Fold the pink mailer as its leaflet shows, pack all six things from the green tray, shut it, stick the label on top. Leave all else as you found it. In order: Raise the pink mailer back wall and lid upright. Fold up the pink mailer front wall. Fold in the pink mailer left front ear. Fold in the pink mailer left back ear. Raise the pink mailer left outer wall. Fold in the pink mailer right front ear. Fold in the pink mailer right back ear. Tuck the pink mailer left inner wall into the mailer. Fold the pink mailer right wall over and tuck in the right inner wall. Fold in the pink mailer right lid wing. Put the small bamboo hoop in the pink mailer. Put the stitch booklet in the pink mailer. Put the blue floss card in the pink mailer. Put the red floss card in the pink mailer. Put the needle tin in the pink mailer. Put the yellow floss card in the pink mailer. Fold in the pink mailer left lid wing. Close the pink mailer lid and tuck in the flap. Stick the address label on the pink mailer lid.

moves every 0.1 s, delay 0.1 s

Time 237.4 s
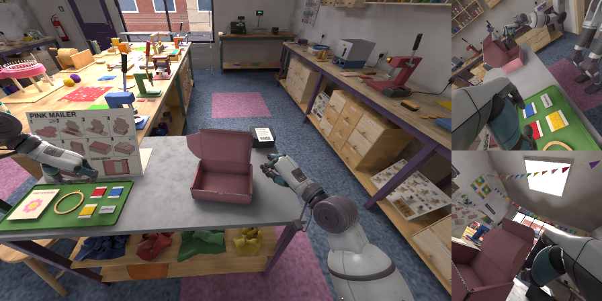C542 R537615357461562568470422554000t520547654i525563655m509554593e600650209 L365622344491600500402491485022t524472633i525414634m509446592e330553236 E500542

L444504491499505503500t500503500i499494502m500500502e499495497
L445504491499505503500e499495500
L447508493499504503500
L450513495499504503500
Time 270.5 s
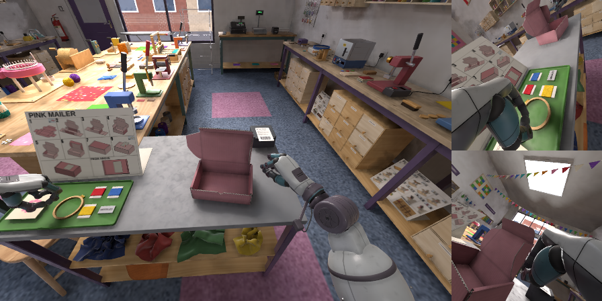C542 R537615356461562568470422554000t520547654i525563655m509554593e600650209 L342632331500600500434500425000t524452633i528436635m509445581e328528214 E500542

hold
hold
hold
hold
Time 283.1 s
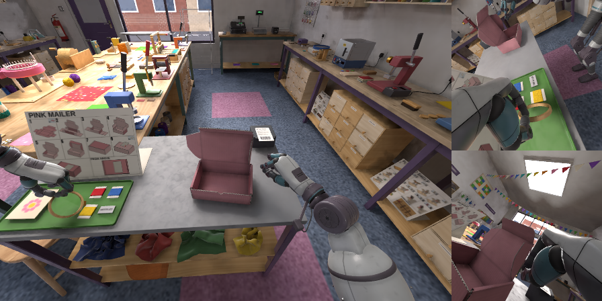C542 R537615356461562568470422554000t520547654i525563655m509554593e600650209 L351627335476597492408475469000t524452633i528435636m509444579e328545227 E500542

L509485503
L508484503
L506486502
L503492501i501506497
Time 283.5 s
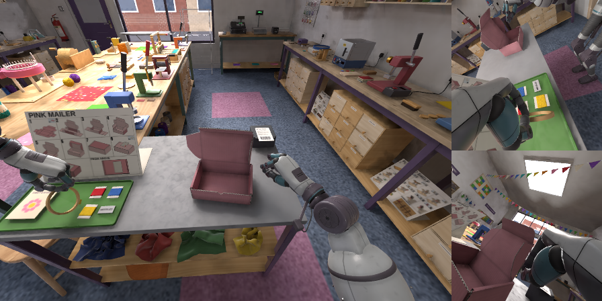C542 R537615356461562568470422554000t520547654i525563655m509554593e600650209 L354620336476597492409474469000t524452632i528435636m509444579e328545228 E500542

L501498500500500500500t501496499i501506496
hold
Li501506496
Lt501495498
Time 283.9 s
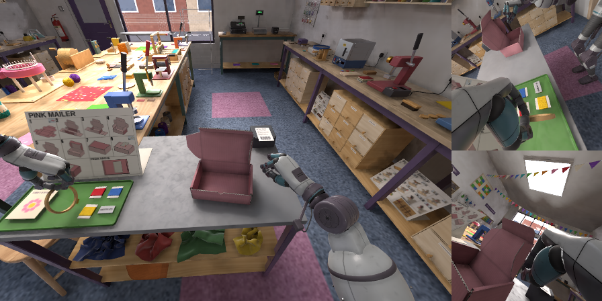C542 R537615356461562568470422554000t520547654i525563655m509554593e600650209 L355619336476597492409474469000t524452632i528435636m509444579e328545228 E500542

Li501507495
Lt500497499i500505496
Lt500498500i500504497m500500502
Lm500501504
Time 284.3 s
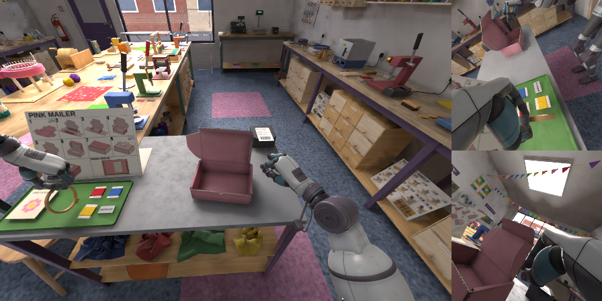C542 R537615356461562568470422554000t520547654i525563655m509554593e600650209 L355619336476597492409474469000t524451632i528435636m509444579e328545228 E500542

Li501504497m500501504
Lt501497499
Li501506496
hold
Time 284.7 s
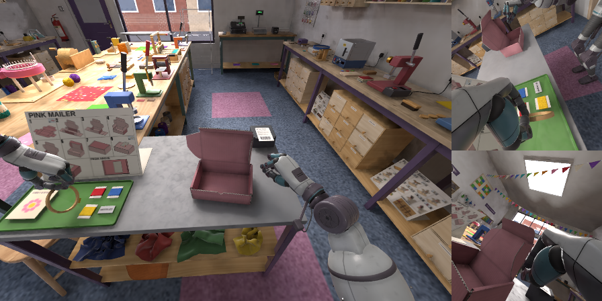C542 R537615356461562568470422554000t520547654i525563655m509554593e600650209 L355619336476597492409474469000t524451632i528435636m509445583e328545228 E500542

Lt501496498m500499498
hold
Lt501495498i501507495m500499497
Lt501497499i501506496
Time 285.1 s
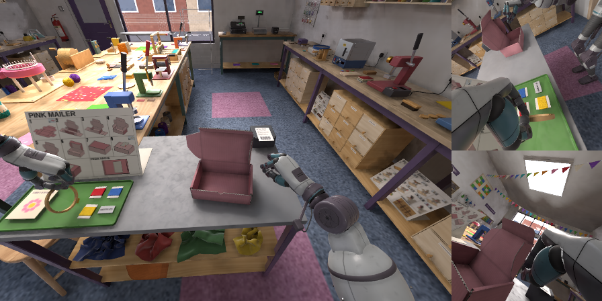C542 R537615356461562568470422554000t520547654i525563655m509554593e600650209 L355619336476597492409474469000t524451632i528435636m509444581e328545228 E500542

Lt501498500i501505497m500500501
Lm500501503
hold
hold
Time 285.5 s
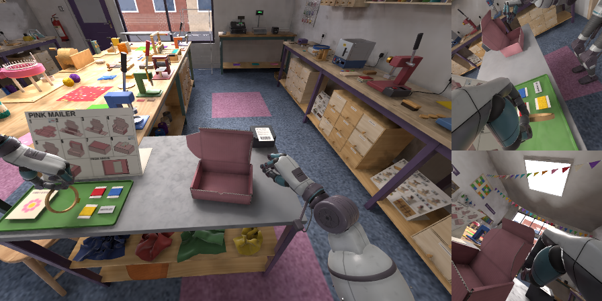C542 R537615356461562568470422554000t520547654i525563655m509554593e600650209 L355619336476597492409474469000t524451632i528435636m509445582e328545228 E500542

hold
hold
hold
Lm500500501
hold
hold
hold
Lm500500501
hold
hold
hold
hold
hold
hold
Lm500500501
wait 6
L513492503501502500500
L527484506503504499500
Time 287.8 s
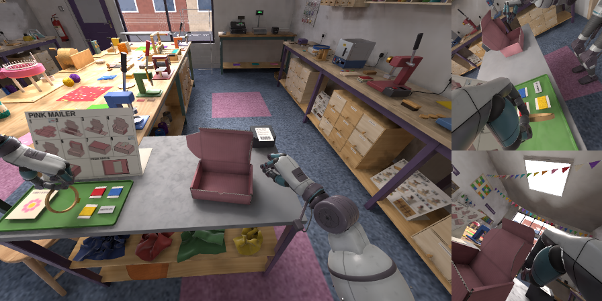C542 R537615356461562568470422554000t520547654i525563655m509554593e600650209 L355619336476597492409474469000t524451632i528435636m509445585e328545228 E500542

L535479508503505499500
L534479508503505498500
L534481508503505498500
L534483508503504498500
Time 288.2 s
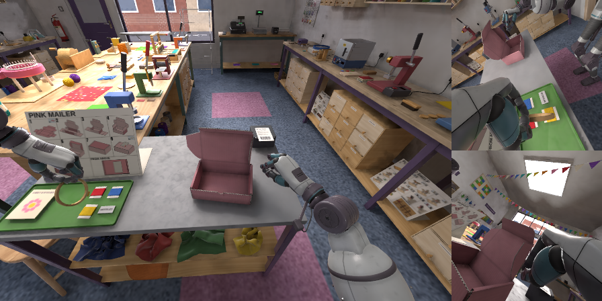C542 R537615356461562568470422554000t520547654i525563655m509554593e600650209 L367611339477597497406477474000t524451632i528435636m509445585e328547231 E500542

L536485508503504498500
L539488509503505498500
L542491510503505499500e505513521
L544493510502504499500e506514524
